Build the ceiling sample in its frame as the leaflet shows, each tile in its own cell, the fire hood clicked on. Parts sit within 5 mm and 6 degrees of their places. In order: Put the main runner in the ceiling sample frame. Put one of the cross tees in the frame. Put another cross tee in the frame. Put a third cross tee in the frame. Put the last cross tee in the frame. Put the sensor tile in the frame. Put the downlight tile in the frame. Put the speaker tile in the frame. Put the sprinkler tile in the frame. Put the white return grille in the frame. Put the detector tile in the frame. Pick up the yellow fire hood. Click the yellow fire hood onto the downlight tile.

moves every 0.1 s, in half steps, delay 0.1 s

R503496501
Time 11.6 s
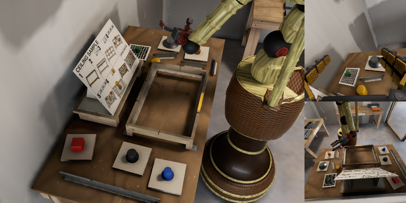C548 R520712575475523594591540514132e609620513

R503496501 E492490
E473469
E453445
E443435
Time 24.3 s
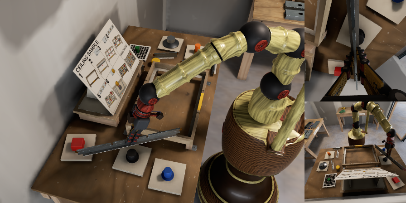C548 R470752423467594490528499404005e585646455

R558496600501464497500
R558496600502464496500
R557496601503462498500
R559498602502462499500
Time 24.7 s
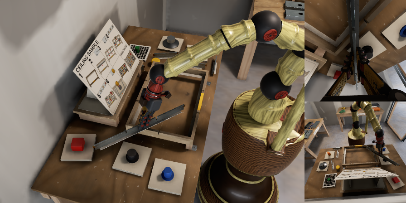C548 R482752443471594482552500415005e596643465

R558498603502464499500
R559496602501464497500
R559496602502464496500
R558496603502464499500
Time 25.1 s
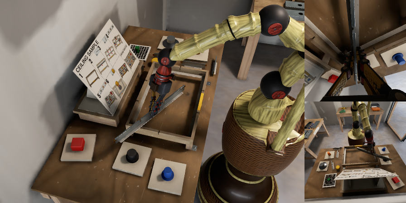C548 R494752464477594475573500432005e604641472

R557498601502462499500
R556498600502464499500
R554500598503466498500
R552502590503468498500
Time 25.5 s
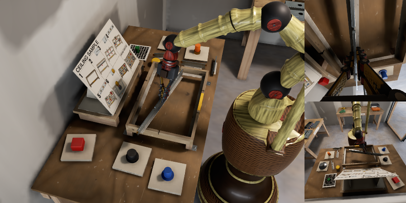C548 R506752484483594470588501453005e607641476

R547506582502470499500
R534508561502478499500
R523510540502486499500
R512506519
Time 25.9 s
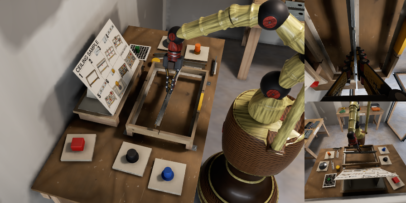C548 R514754499489594468595501470005e606641481

hold
hold
hold
hold
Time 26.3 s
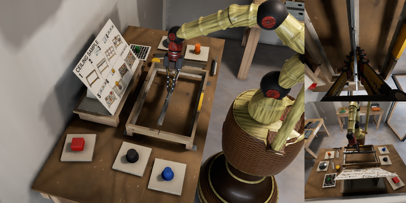C548 R515755500490595469596501472005e606642481

hold
R501498502
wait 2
R502496499
hold
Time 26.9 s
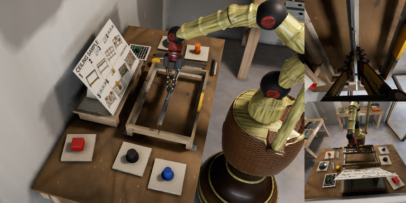C548 R515755500490595469596500472005e606642482

hold
R504496500499498498500
R509496499
R507502500
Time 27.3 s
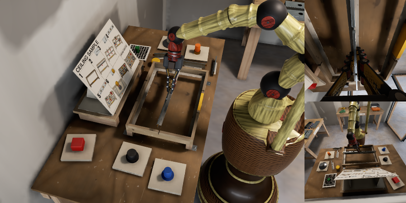C548 R515755500491595469596500472005e605642482

R504510500
R503522501
R503528501
R503528501
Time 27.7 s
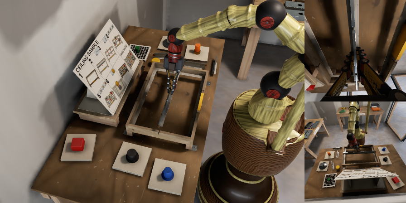C548 R515758500492595469596499473005e604642482

R503522501
R502512496
R501504494
R501506494
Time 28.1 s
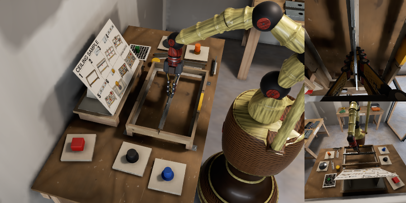C548 R515764499492594468596499473005e603644483

R502512499
R503516501498500501500
R502516503
R502512503
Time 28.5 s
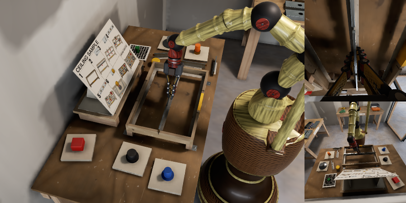C548 R515766499491594468596500473005e602645483

R503508501
Re500522500
R503498501
Re498516501
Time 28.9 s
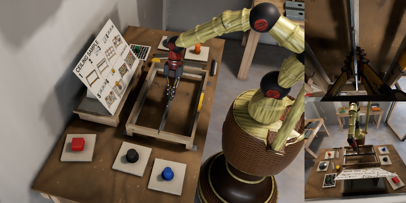C548 R515768499491594468596500473005e601646484

hold
hold
R503500501497500499518
hold
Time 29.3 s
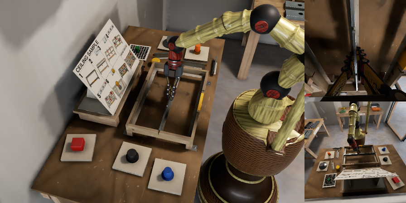C548 R515768499491594468596500473005e602647484

R503500501500500500500
hold
hold
hold
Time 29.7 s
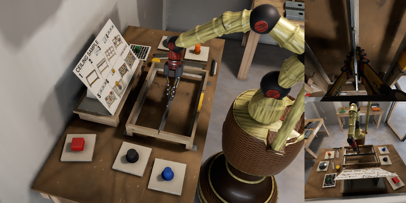C548 R515769499491594467596499473008e601647484

hold
hold
hold
hold
R503480501500500500506
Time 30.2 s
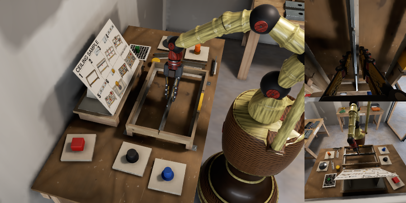C548 R515769499491594467596499473024e601647484

R502462503
R501440516500504500500
R502432534500512500500
R502446567500524500500
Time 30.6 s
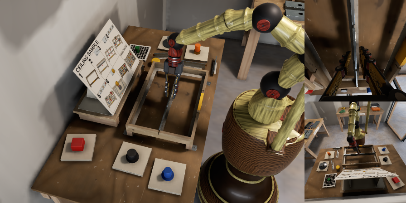C548 R515762500491594467596499472028e604645483

R504470597498534501500
R504488611497538499500
R503492614500538500500
R504496611502540499500
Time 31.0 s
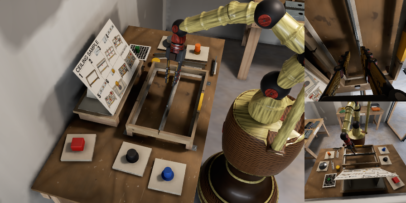C548 R516755518484594469588499452030e605643487

R505498610503540501500
R505498610503540501500
R505498610502540499500
R504498611502540499500
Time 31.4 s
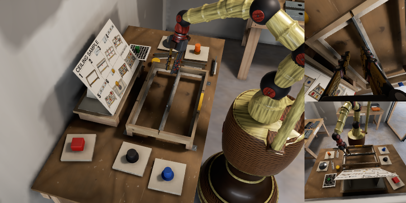C548 R517755541476594474571499430030e604644495

R502498612503540501500
R504498611503540501500
R504496611503540501500
R504498608503538501500
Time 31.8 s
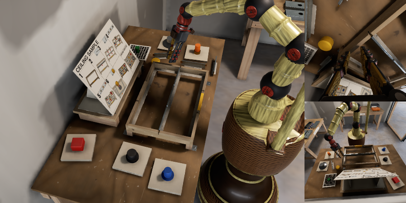C548 R518755564470594482549499413030e601646504

R502500608503538501500
R501508603503538501500
R500514597503538501500
R497528585502532499500
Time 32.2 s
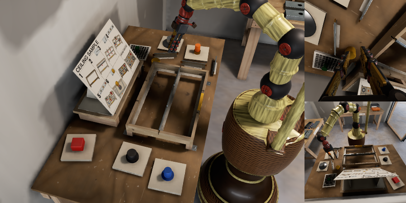C548 R519756587466594490524499403030e599650514

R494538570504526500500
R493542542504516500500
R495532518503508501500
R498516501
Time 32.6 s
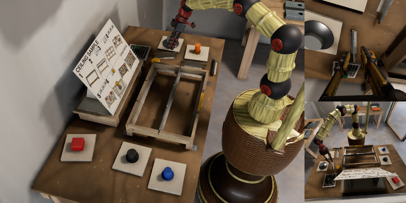C548 R518763602466594497506499400030e595656523

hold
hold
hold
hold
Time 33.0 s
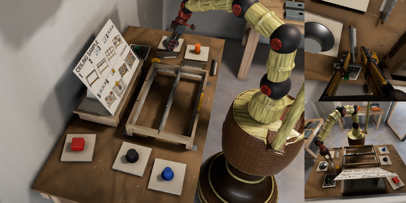C548 R518766602466594498505500400030e595657524

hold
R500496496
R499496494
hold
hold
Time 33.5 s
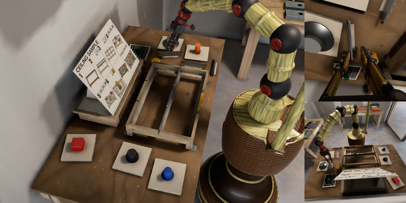C548 R518766602466594498505500400030e595657523

hold
R507504503
R514514508500502500500
R519528512
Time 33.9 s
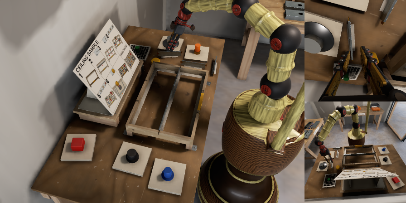C548 R518767602466594498505500400030e595657524

R518538514503504501500
R509544511
R499542503
R492532498
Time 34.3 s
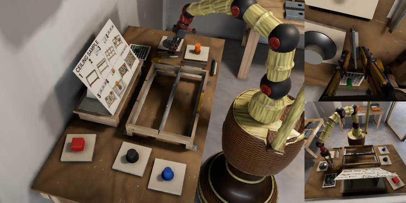C548 R521775605466594499503500400030e595660526

R493522497
R496508498
hold
hold
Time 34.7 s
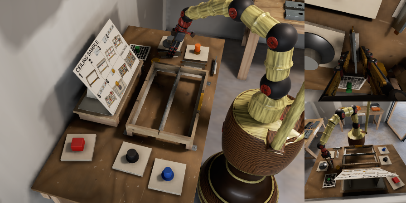C548 R519780605466594500503501400030e593663528

hold
R502496499500500500470
hold
hold
hold
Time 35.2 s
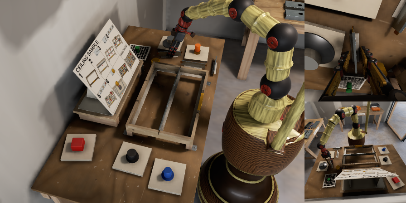C548 R519780605466594500503501400030e593663528

hold
hold
hold
hold
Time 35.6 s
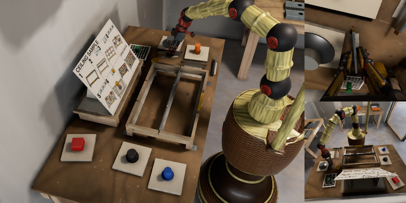C548 R519780605466594500503501400013e593663528

hold
hold
hold
hold
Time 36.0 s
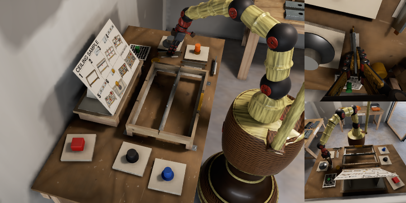C548 R519780605466594500503500400005e593663528

hold
hold
R501480497
R501462497
R500434493
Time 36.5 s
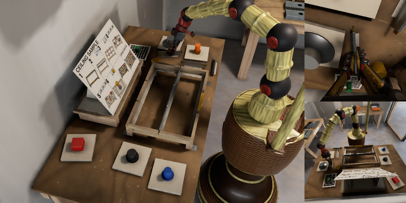C548 R519778605466594500503501400004e593663528

R500416486
R498406466500504500500
R492410446500506500500
R489428422499508498500
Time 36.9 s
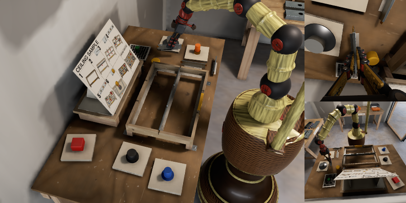C548 R519762601465594501501501400004e596655522

R486446407497508499500
R483468397497510499500
R482482393498510501500
R483494390499510498500
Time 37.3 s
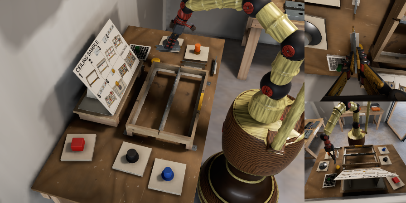C548 R515753582466594503494501400004e600645508

R483496390499510498500
R483496390497510499500
R483498390498510501500
R484496392498510501500
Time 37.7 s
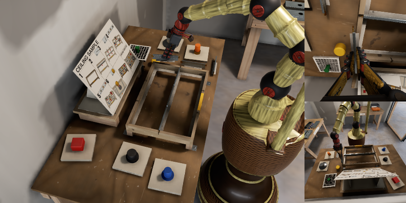C548 R511753560466594505486501401004e603640495

R484496392498510501500
R484498396498510501500
R485500401499510498500
R485502408499510498500
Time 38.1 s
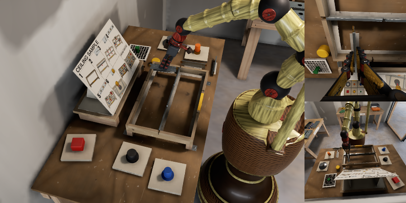C548 R507753538466594508478501402004e607637485

R488504418498508501500
R493510440
R497510464498502501500
R498506485
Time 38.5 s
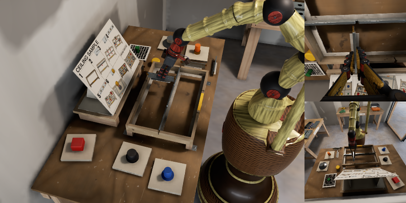C548 R504755523467594510474501404004e609635480

hold
hold
R504496502
hold
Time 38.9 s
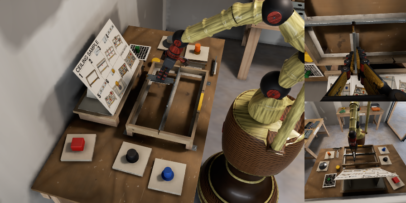C548 R503755522467594509473500404004e608636479

hold
R504498502
hold
hold
R503496501
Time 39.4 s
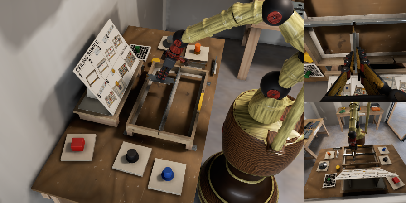C548 R504756522467594509473500404004e608636479

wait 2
R501502502
R500510504498498501500
R499522503
R501528502
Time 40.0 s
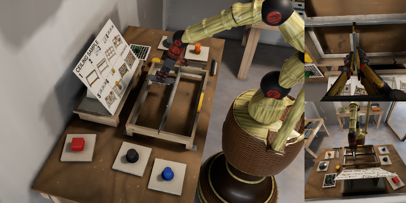C548 R503757522467594509474500403004e608636480

R503530501
R504530500500500500500
R503526501
R498520501
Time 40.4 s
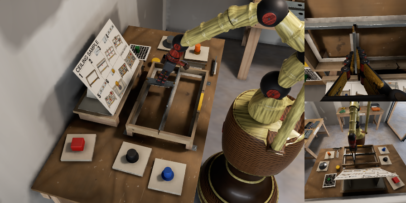C548 R503763522467594508474499403004e605638481

R499516503
R501514502
R501508502
hold
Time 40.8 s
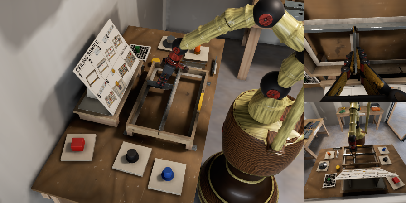C548 R503768522467594508474499404004e603640482

hold
R501500502500500500518
hold
hold
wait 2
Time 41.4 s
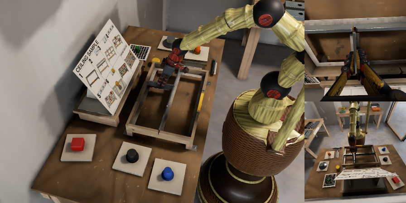C548 R503768522467594509474499404004e602640482

hold
hold
R504494500
hold
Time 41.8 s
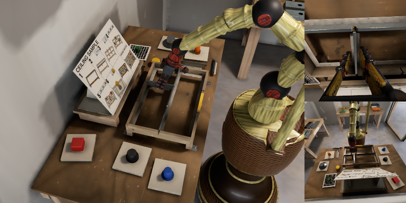C548 R503768523467594509474499404024e602640482

hold
hold
R503480501
R502462503500500500492
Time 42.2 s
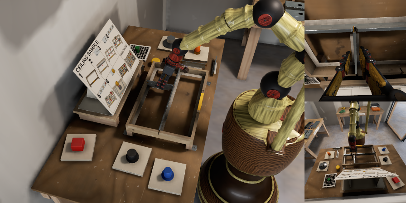C548 R503768522467594509474499403024e602640482

R499440517497500499500
R496434535493500500500
R488444571489500502500
R483468598485500502500
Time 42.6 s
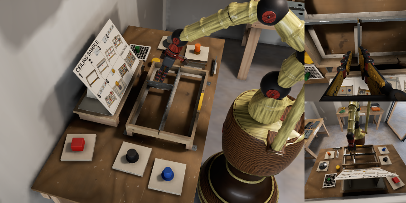C548 R502757527466594506474497404016e605637482

R481488613482500502500
R481494616482500502500
R481496613482500502500
R478494611483500503500
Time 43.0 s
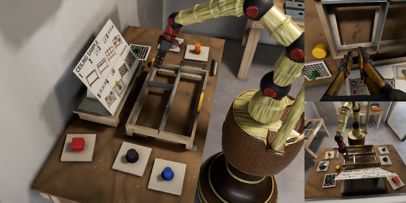C548 R498754550466594494474484405016e597640495

R471494608482502504500
R461496603482502504500
R445498589483500503500
R434498572483500503500
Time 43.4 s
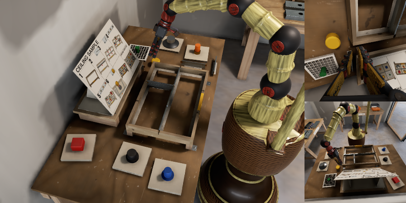C548 R492754573464591481475470408016e587649514

R421502552485502502500
R411508532485502502500
R414526514488500503500
R430546501492500503500
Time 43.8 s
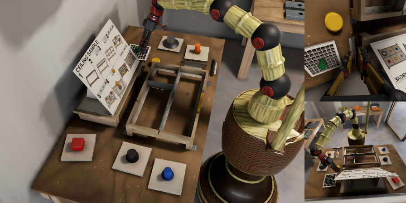C548 R475756583463588470475459412016e573664530

R454552494495502503500
R475542490
R492522491
R500506493
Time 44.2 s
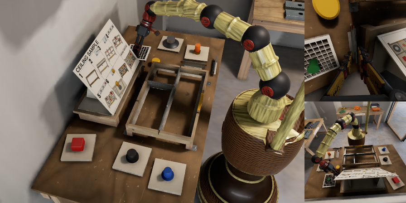C548 R466766583463586466475456414016e565676535

hold
hold
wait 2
R501496494
R500494493
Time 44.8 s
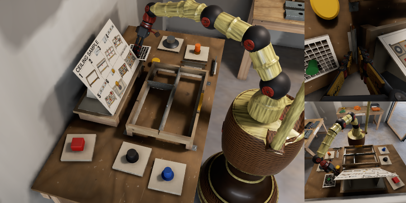C548 R466767583462586467475456414016e565676535

hold
hold
hold
R499510494498500501500
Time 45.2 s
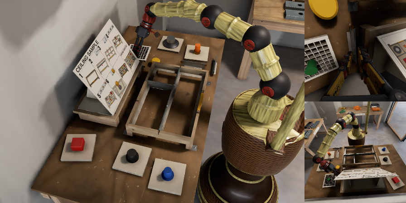C548 R466767583462586467475456414016e565676534

R495526489495500503500
R491536486
R489534486497500502500
R487530482
